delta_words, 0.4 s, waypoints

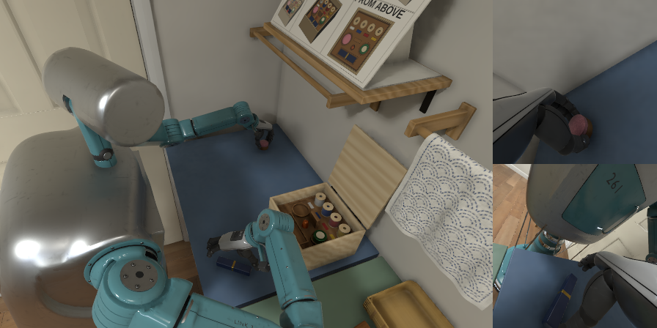R -27 764 441, 0 100 0, -95 0 32, 96, tips 15 -25 115, 21 117 118, 4 118 119. L 87 781 1012, 3 100 3, -74 4 -67, 37, tips 15 -22 124, 21 -74 125, 4 -75 125. Base. Camera 807, 1 67 75, 100 -2 0

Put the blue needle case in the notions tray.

R down 3 tipaway 0t500502501i500499501m500498501 L right 0 tipaway 0 close 15t501486497i499510498m500504499 B500500500
